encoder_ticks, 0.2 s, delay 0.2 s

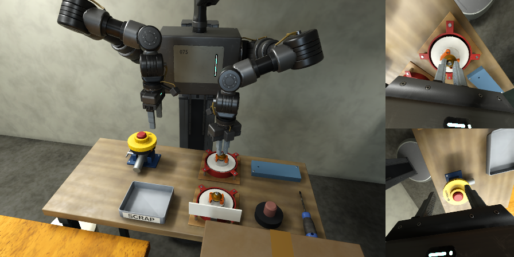R joints 125 23 -108 125 -68 24 -69, 420 -147 1052, 0 0 -100, 99 -16 0, 70. L joints 112 13 -115 114 -64 12 33, 459 103 948, 0 0 -100, -42 91 0, 17. Torso joints 712. Base. Camera 1214 10 1552, -83 -2 -56, -4 100 2
3469,2305,822,3469,1270,2323,1261,70,3319,2201,745,3340,1320,2184,2422,17,712,0,0,2048

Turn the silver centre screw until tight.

3469,2305,821,3469,1270,2323,1261,70,3288,2210,791,3336,1268,2169,3061,17,712,0,0,2048
